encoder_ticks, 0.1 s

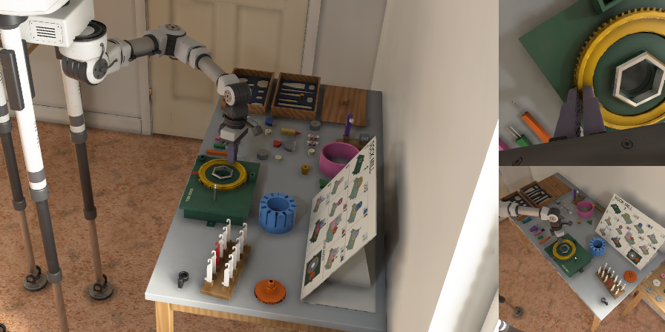R joints -69 82 98 115 96 83 147, 667 59 75, -1 -9 -100, -25 -96 9, 5. Torso joints 677. Base. Camera 937 -1577 1272, -10 80 -59, 98 17 5
1264,2984,3158,3361,3141,2996,3726,5,677,0,0,2048

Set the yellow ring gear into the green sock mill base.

1264,2981,3161,3358,3143,2993,3728,0,678,0,0,2048
